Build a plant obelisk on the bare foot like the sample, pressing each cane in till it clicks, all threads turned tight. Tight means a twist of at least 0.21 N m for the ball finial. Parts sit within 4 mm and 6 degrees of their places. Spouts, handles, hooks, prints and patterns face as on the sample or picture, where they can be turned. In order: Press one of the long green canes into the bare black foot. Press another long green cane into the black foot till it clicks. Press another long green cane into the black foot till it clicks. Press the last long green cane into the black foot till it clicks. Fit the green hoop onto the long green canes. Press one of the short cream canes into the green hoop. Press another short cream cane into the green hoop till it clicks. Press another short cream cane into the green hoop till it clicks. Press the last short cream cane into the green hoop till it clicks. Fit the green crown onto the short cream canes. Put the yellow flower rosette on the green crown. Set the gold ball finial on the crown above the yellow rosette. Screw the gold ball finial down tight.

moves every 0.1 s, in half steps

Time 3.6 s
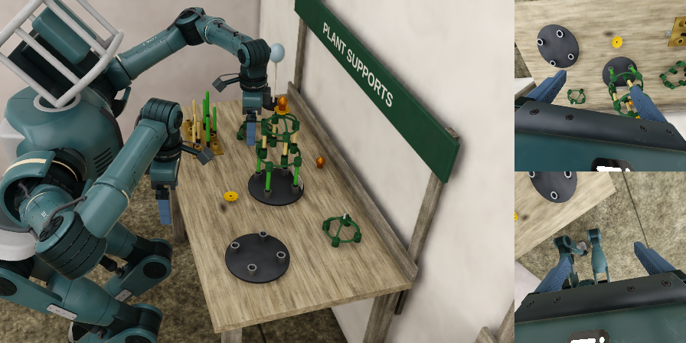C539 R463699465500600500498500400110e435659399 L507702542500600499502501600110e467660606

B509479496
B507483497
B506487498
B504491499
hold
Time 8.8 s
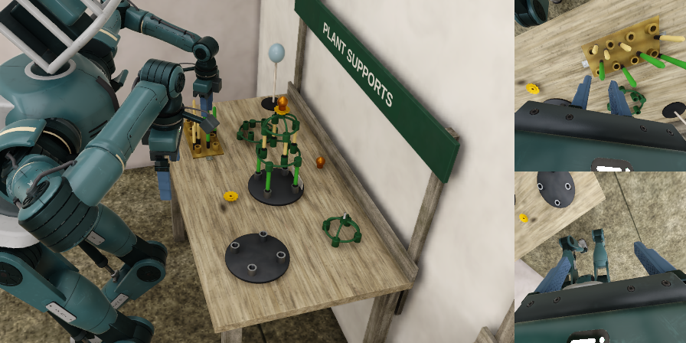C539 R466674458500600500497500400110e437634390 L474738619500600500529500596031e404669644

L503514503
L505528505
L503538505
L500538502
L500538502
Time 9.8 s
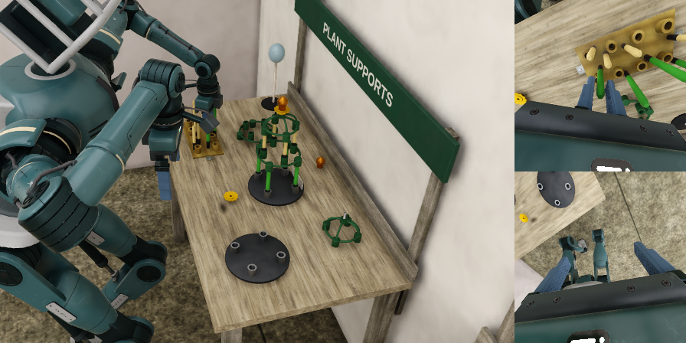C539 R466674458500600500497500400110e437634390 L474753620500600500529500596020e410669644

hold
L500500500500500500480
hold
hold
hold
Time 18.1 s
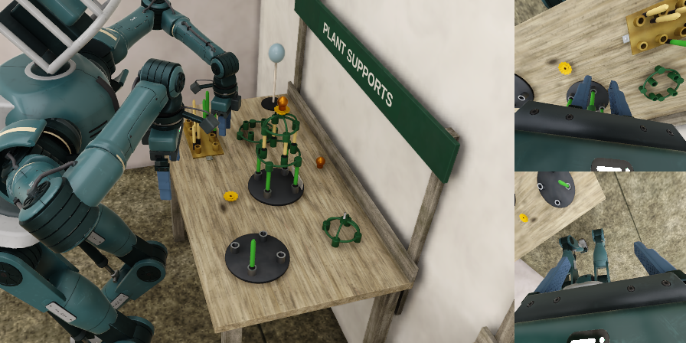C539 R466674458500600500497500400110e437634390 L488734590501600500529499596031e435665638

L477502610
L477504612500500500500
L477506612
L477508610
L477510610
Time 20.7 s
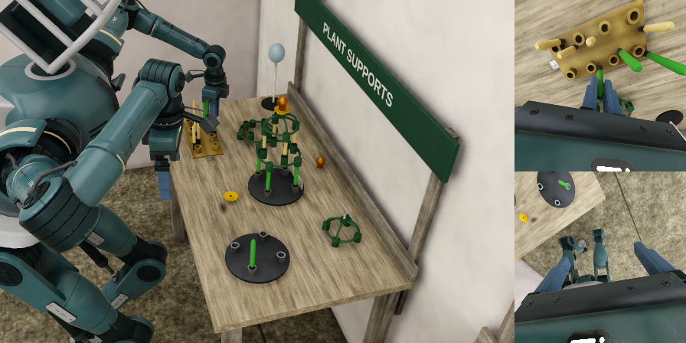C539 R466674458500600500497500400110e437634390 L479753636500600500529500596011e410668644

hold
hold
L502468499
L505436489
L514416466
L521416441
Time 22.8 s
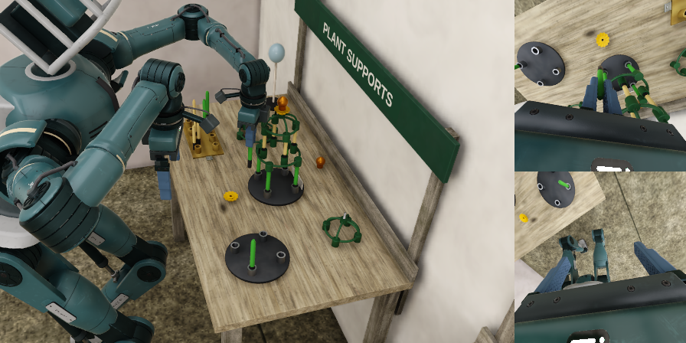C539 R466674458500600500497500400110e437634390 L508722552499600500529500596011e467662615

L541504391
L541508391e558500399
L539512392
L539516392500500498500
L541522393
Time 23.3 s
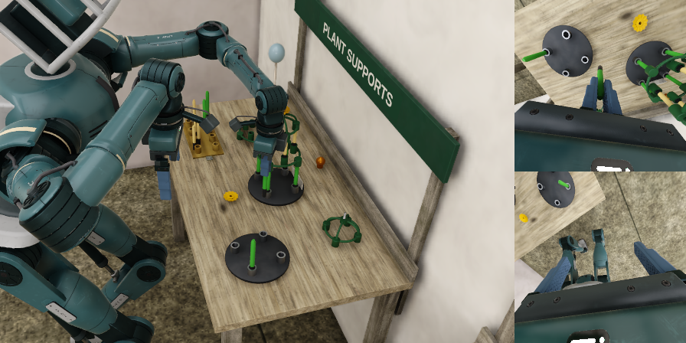C539 R466674458500600500497500400110e437634390 L518724524499600500528500596011e481664589

L540528395
L539538399
L535552408e505526388
L530564419
L522566446
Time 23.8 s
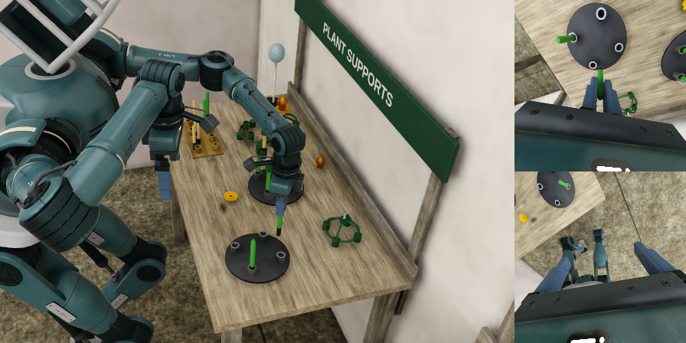C539 R466674458500600500497500400110e437634390 L527735498499600500528500596011e484671559

L513560472
L506538493
hold
L502502500
hold
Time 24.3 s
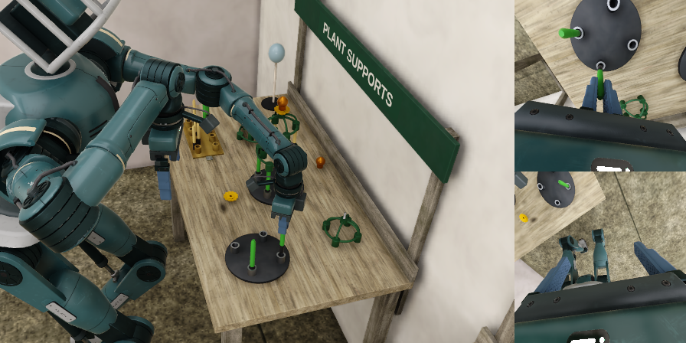C539 R466674458500600500497500400110e437634390 L528743495500600500529500596011e482676552

L500500500
hold
L499506504
L499516504
L499528504
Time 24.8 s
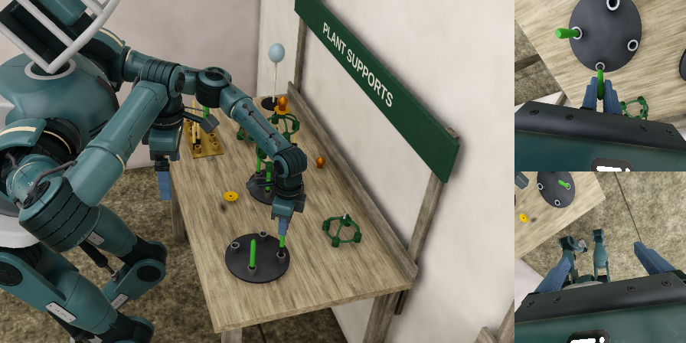C539 R466674458500600500497500400110e437634390 L528746495500600500529500596011e482677553

L500532500
L500536500
L500538500
L500538500
L500538500498500500500
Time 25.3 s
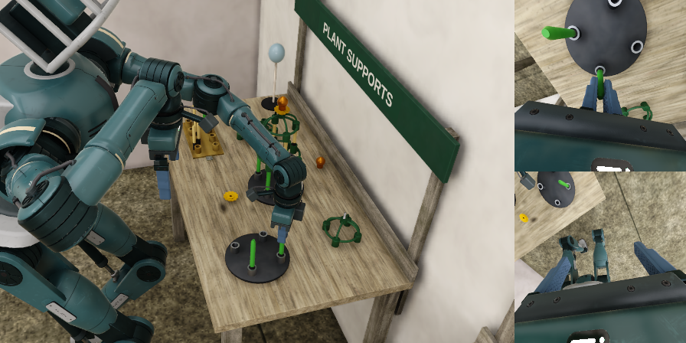C539 R465673458500600500497500400110e437634390 L528752495499600500529500596011e481681551

L500540500
hold
L498536500
L498534500
hold
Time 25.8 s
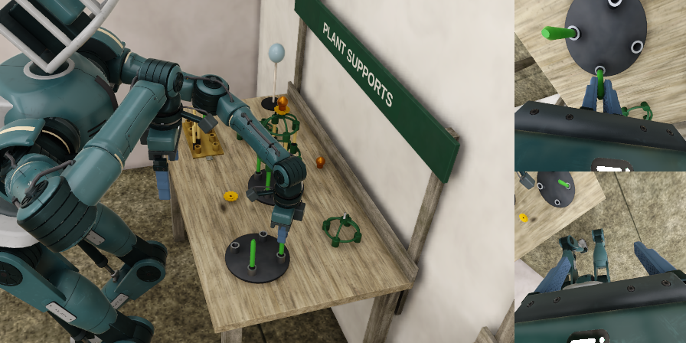C539 R465674458500600500497500400110e437634390 L528752495499600500529500596011e481681550

hold
L500518500
L500504500500500500520
L500500500
hold
L500496500
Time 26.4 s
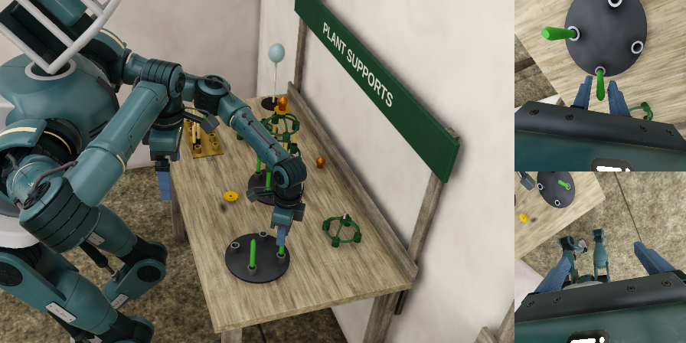C539 R466674458500600500497500400110e437634390 L528752495499600500529500596031e481681551

L500494500
L500468500
L499438504
L493418519498502500500
L484418541500506500500
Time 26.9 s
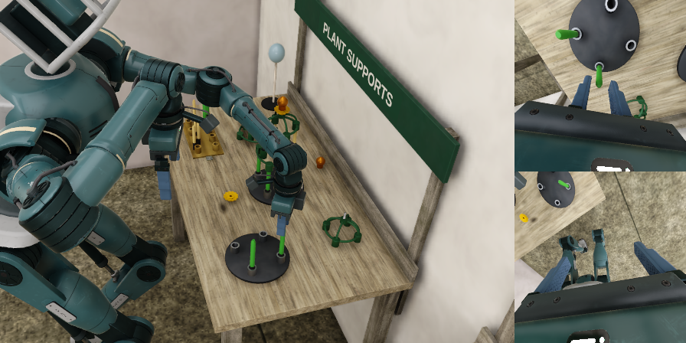C539 R466674457500600500497500400110e437634390 L528741496500600499529501596031e483676556

L474434572500508500500e509456599
L463458590500510500500e501466612
L458478603500510502500e489480621
L457486607500510502500e479490616
L457490607500510502500e473488611
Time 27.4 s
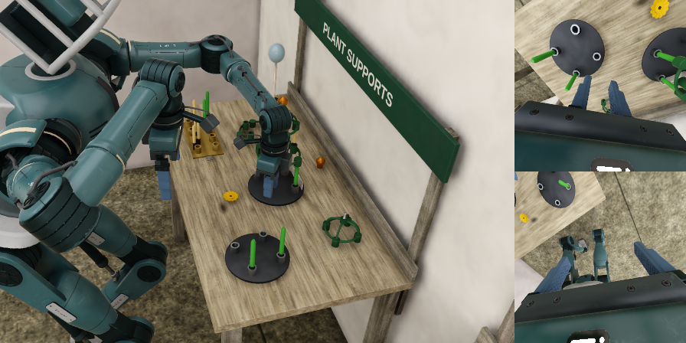C539 R466673458500600500497500400110e437634390 L519730519500600499537501593031e482668585

L455498606501510502500
L457498607501512502500
L457498607501512502500
L458500605500510500500
L458504605500510500500
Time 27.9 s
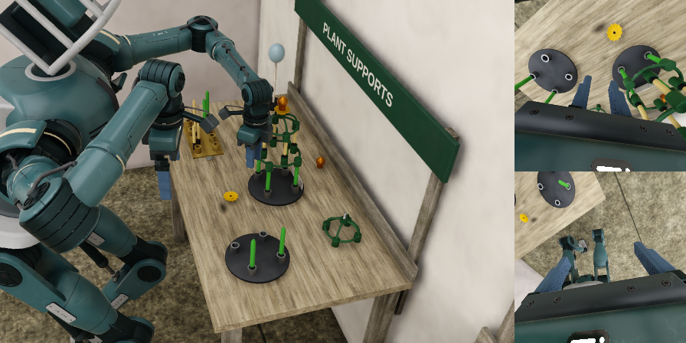C539 R466674458500600500497500400110e437635390 L508729546500600499546501589031e470667611

L458504605500510502500e427496585
L457504607501510502500e424492576
L458504605502510500500
L458506605502510500500
L458506605500510502500
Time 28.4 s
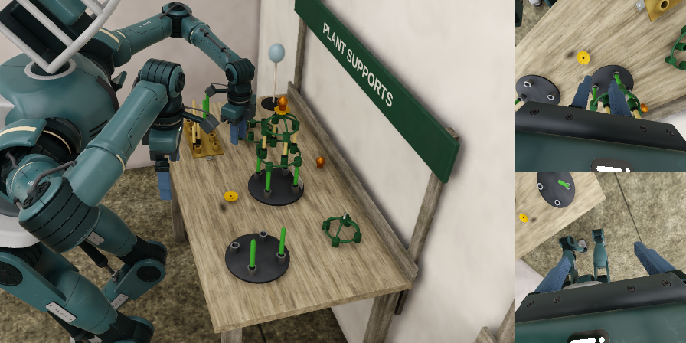C539 R466674458500600500497500400110e437634390 L498730574500600500554500584031e449667631

L458506605500510502500
L458508605500510500500
L458508603502510500500
L458508603502510500500
L458510605500510500500
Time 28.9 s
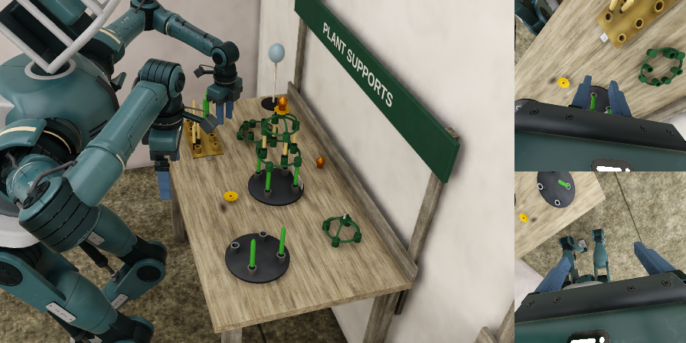C539 R466674458500600500497500400110e437634390 L487732601500600500561500579031e425667642

L460512605500510500500
L460512605500510500500
L458512603500510500500
L458514603500510500500e434502500
Re500504500 L458516603500510500500e443506498
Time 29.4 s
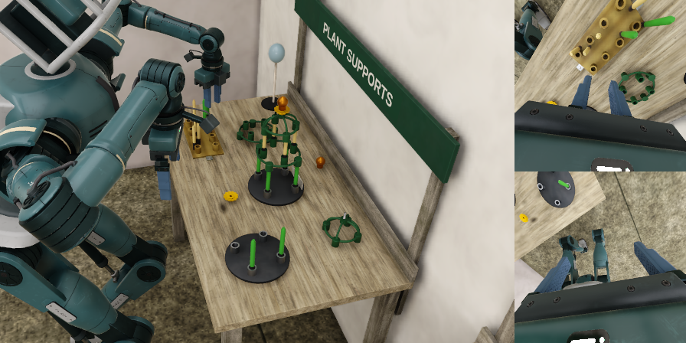C539 R466674458500600500497500400110e437634390 L477735629501600499568500573031e404667644

L460520597502510500500
L468520579502508500500
L478524556502506500500
L488516530500504500500
hold
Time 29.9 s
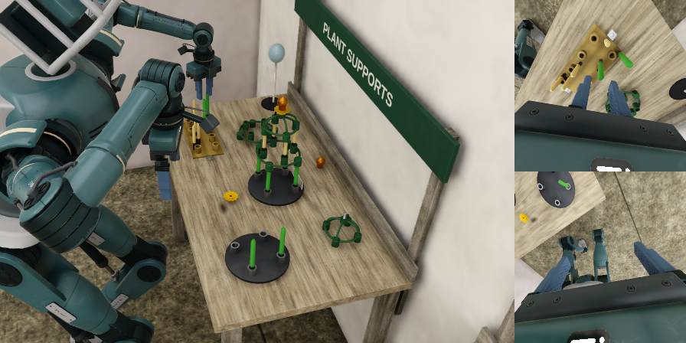C539 R466674458500600500497500400110e437634390 L470740647500600500573500569031e397667644

hold
hold
hold
L502526500
L502554500500500500489
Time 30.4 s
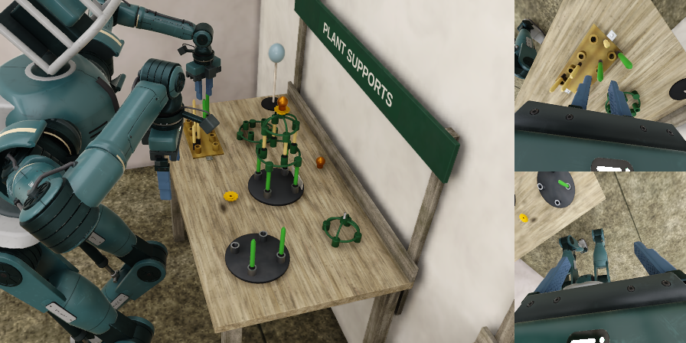C539 R466674458500600500497500400110e437634390 L470742647500600500573500569031e397667644

L500566500
L500556500
L500534500502500499500
hold
hold
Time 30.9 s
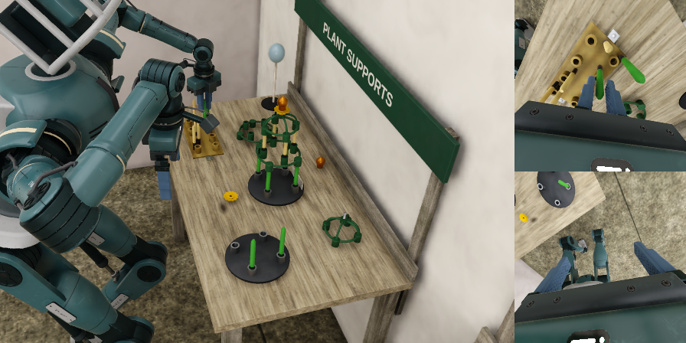C539 R466674458500600500497500400110e437634390 L470753647501600501573499569020e401667644

L498500500500500500480
L500500500
hold
hold
hold
hold
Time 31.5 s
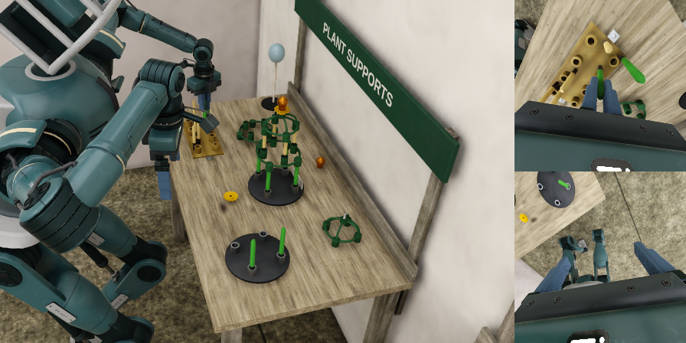C539 R466674458500600500497500400110e437634390 L470753647501600501573499569011e401667644

L500470498
L502440490
L508422467
L512424443
L518436420
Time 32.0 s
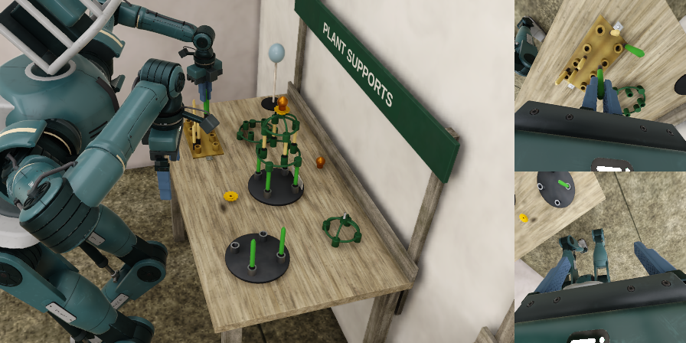C539 R466674458500600500497500400110e437634390 L472738639501600501573499569011e398667644

L521452406
L523468399
L522480396
L522486394
L524490395
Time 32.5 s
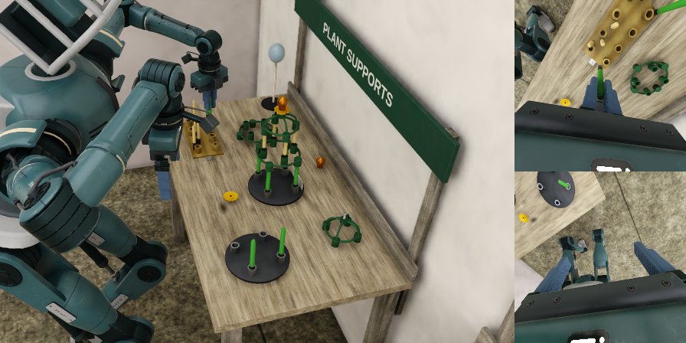C539 R466674458500600500497500400110e437634390 L477731612501600501573499569011e408667644

L524494395
Re500500498 L522498392e585498490
L522500392
L524500395
L522506394
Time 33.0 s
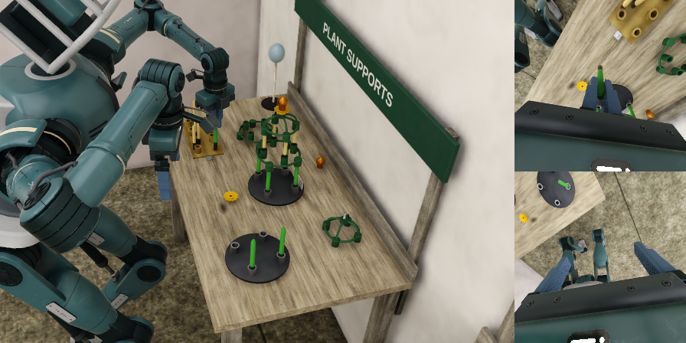C539 R466674458500600500497500400110e438634390 L482731584500600501573499569011e430667640

L524506395
L524506395e601500451
L522506394e599498440
L522508394
L524510393
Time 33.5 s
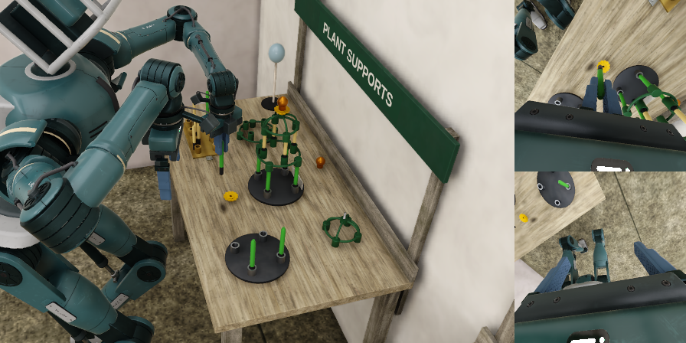C539 R466674458500600500497500400110e438635390 L488733556500600500573500569011e456668626

L524512393
L524512395
L522514396
L522514396e558510407
L522516394e554506400
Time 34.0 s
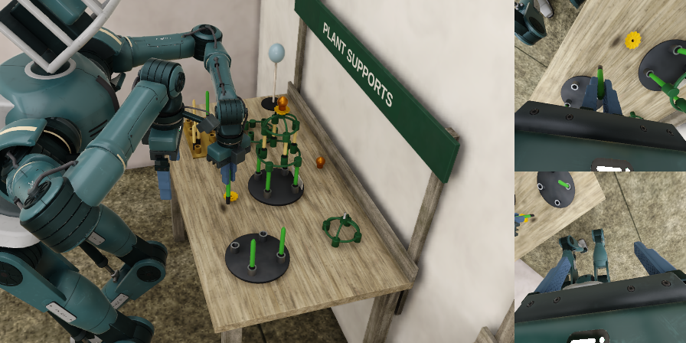C539 R466673458500600500497500400110e438634390 L494736529500600500573500569011e474671604

L524518395
L523522397
L522520402
L515526421
L511526445
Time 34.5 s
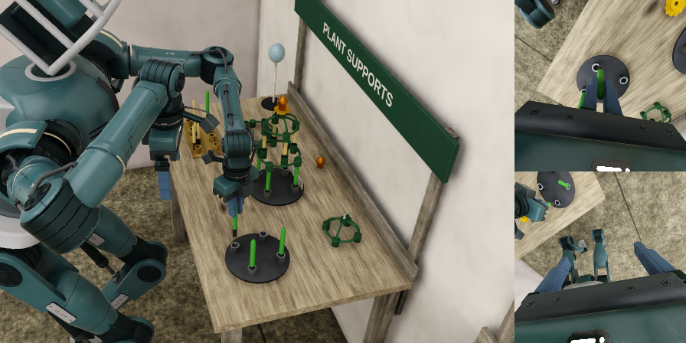C539 R466674457500600500497500400110e438635390 L498742505500600500573500569011e483675579

L507518473
hold
hold
hold
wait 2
L498506501
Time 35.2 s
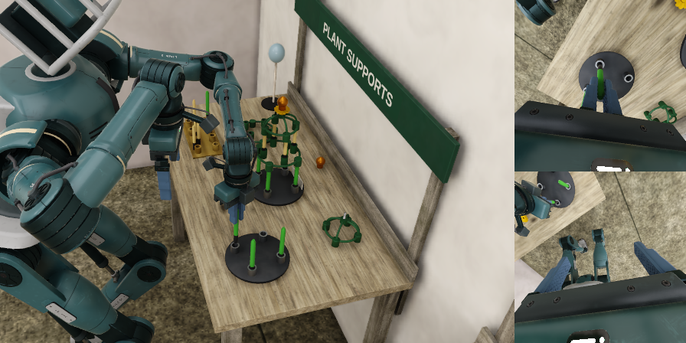C539 R466674458500600500497500400110e438635390 L499743503500600500573500569011e483677575

L496516501
L496526501
L498532500500500498500
L500536500
L500538500
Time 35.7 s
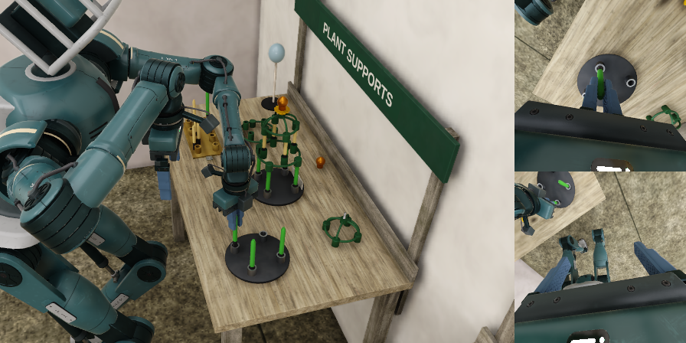C539 R466674458500600500497500400110e438635390 L498750503501600500573499569011e482681575

L500538500
L500538500
L500540502
L500538502500500500500
L500534502
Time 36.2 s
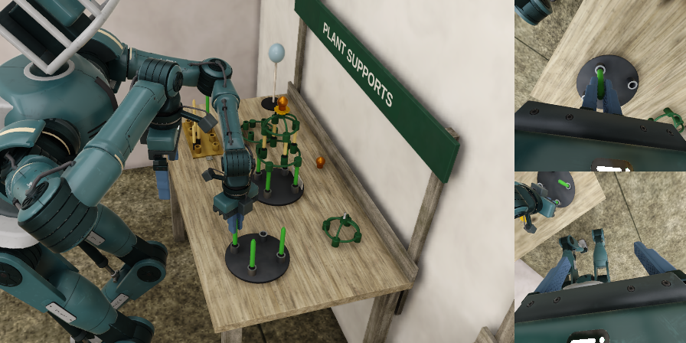C539 R465674458500600500497500400110e438635390 L498752503500600500573500569011e482682574

L500532502
hold
hold
L500514502
L500500502500500498520
L500498502
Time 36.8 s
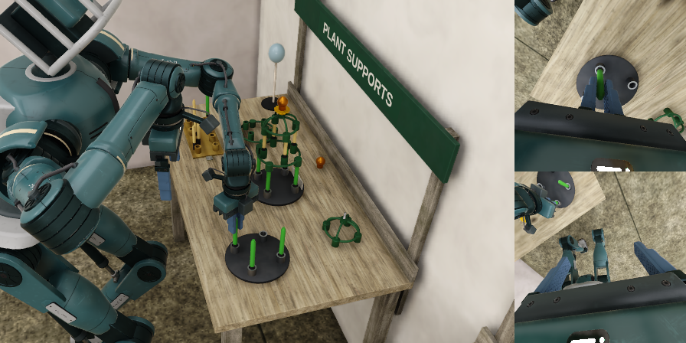C539 R466674457500600500497500400110e438635390 L498752503500600500573500569018e482682575

L500496500
L500496500500500500500
L500494498
L500470500
L499442504
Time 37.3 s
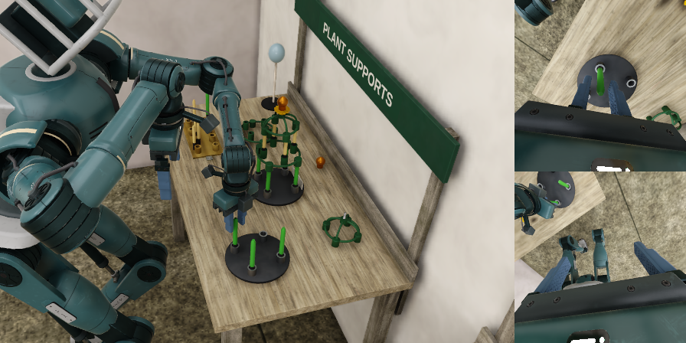C539 R466673458500600500497500400110e438635390 L498748503500600500573500569031e482681575

L496430526500498500500e501458531
L489438553e494458556
L486456581500496500500
L482476599500494500500
L479488608500494500500
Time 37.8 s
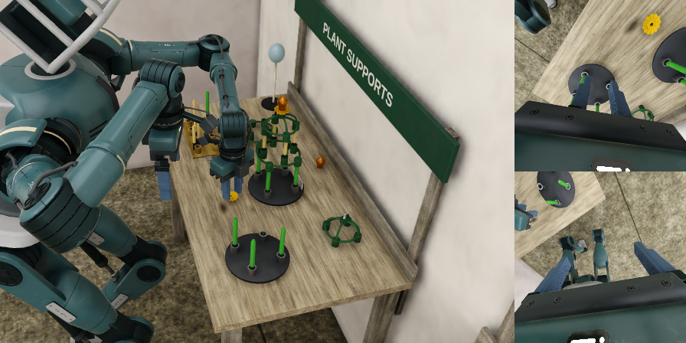C539 R466674458500600500497500400110e438634390 L495736521501600500570499571031e480673591

L479492608500496500500
L479494608501496502500
L479496608501494502500e440488594
L479496608e432486590
L479496608500494500500e426486583
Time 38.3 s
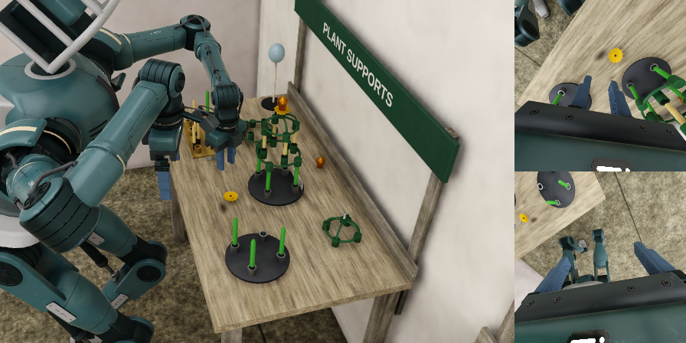C539 R466674458500600500497500400110e438634390 L490734549501600500568500574031e465670617

L480498606
L482498607500494500500
L481500609502494500500
L479500608502494500500
L480500606
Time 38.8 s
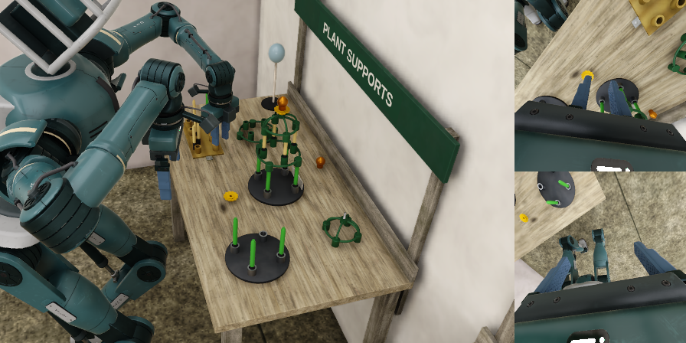C539 R466674458500600500497500400110e438635390 L486734577501600500564499577031e442669635

L479500608500496502500
L479500608500494502500
L479500608500494500500
L482502607502494500500
L482502607502494500500
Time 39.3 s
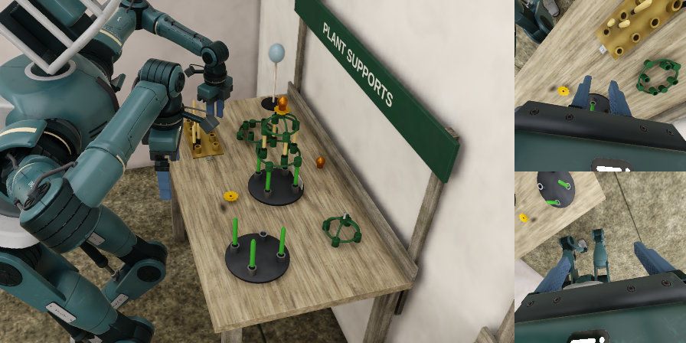C539 R466674458500600500497500400110e438635390 L481734605500600500560500580031e418668643

L480502606
L479502608500496500500
L479504608500494500500
L481506609500494500500
L482506607500494500500
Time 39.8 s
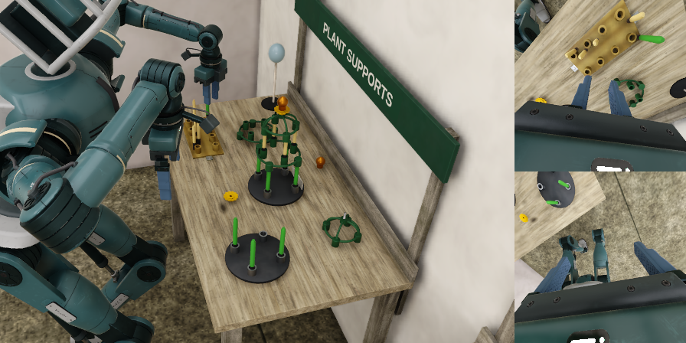C539 R466674458500600500497500400110e438635390 L476735634500600500556500583031e403667644

Re502500500 L479508608502494500500e474504498
L480510606
L483512601500496500500
L484516581500496500500
L490518557
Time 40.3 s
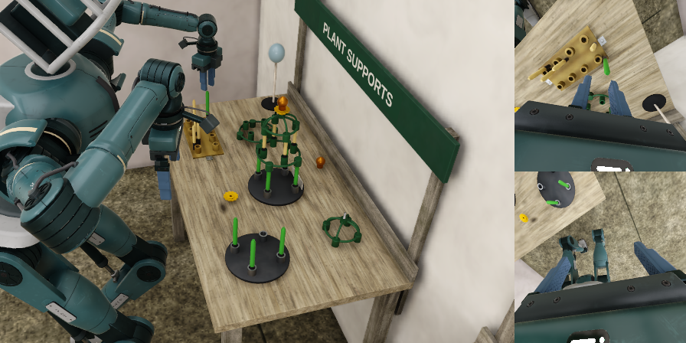C539 R466674458500600500497500400110e438635390 L472738658500600500553500585031e400667644

L495514530502498500500
hold
L500500502
hold
L500502500
L500518498
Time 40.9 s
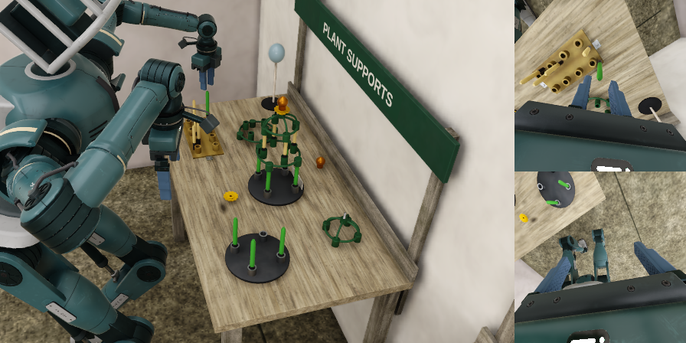C539 R466674458500600500497500400110e438635390 L471739661500600500553500585031e400667644

L500536498
L500550500
L500552500500500498489
L500546500
L500536500
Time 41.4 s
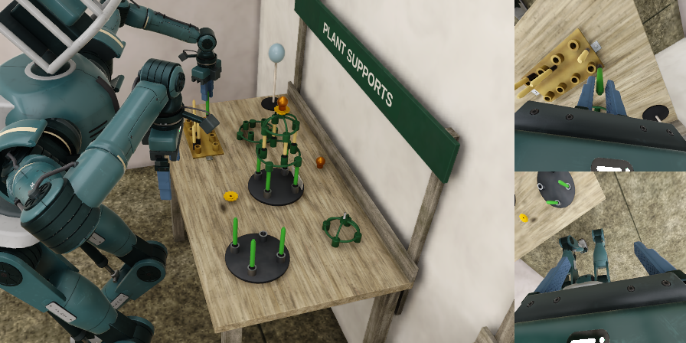C539 R466674458500600500497500400110e438635390 L471751661501600501552499585020e403667644

L500522498
hold
hold
L500498500500500500480
hold
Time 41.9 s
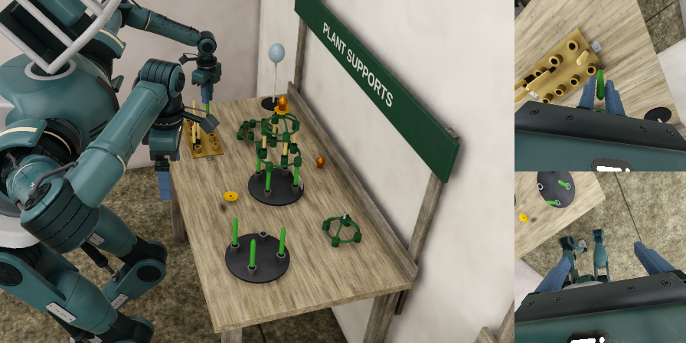C539 R466674458500600500497500400110e438635390 L471753661501600500553499585013e404667644

hold
hold
hold
hold
L500468498
L505436489
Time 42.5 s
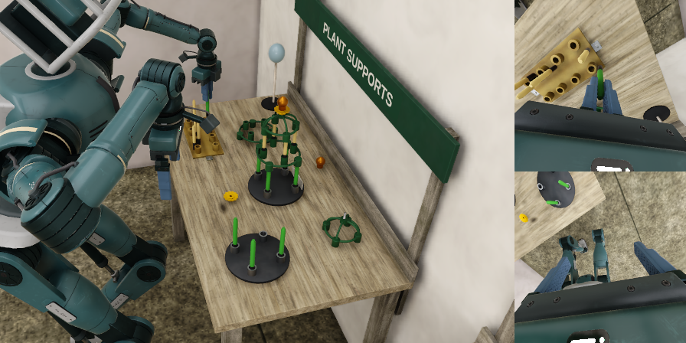C539 R466674458500600500497500400110e438635390 L472749660501600501552499585011e404667644

L513418464
L520422437
L527434416
L532450405
L534464397
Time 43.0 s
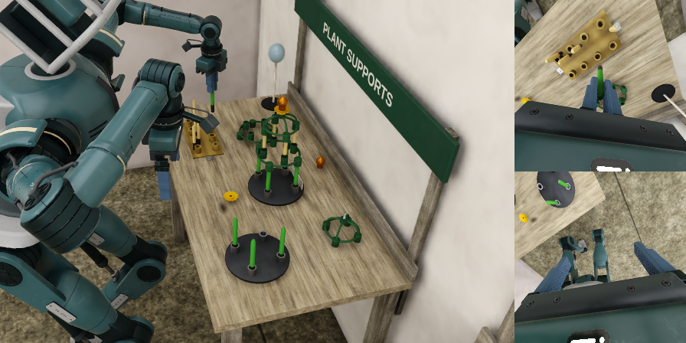C539 R466674458500600500497500400110e438635390 L478732641501600501553499585011e402666644

L535472393
L535480391
L537486392
L537490392
L535492391
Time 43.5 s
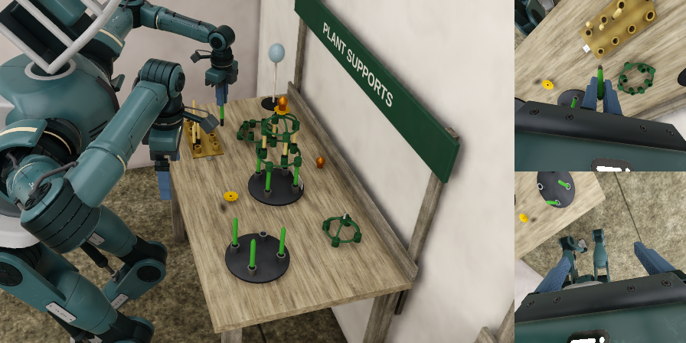C539 R466674458500600500497500400110e438635390 L486727613501600500553499585011e416667644

Re500500500 L535494391e580496485
L535496391
L537496392
L535502391
L538504390
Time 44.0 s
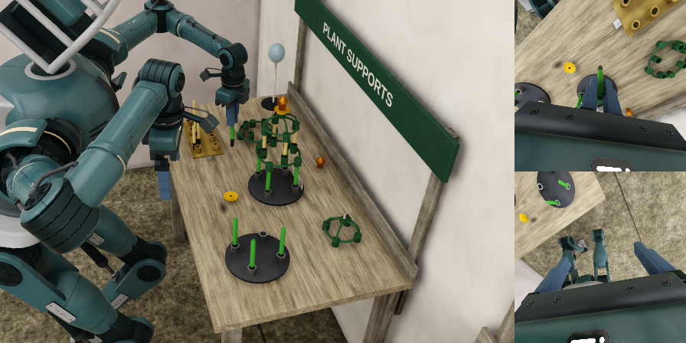C539 R466674458500600500497500400110e438635390 L495727584500600500553500585011e438667637

L538504390
L537506392e593498441
L535508391
L535510391
L535510391
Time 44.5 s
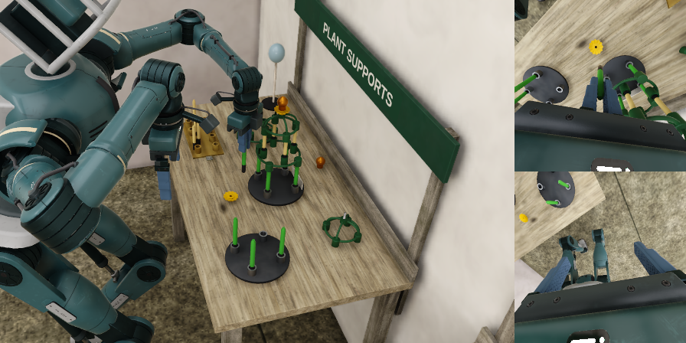C539 R466674458500600500497500400110e438635390 L504729556500600500552500585011e462668621

L537512392
L537516392e566508407
L537520394500500498500e559504403
L534524395
L534530397
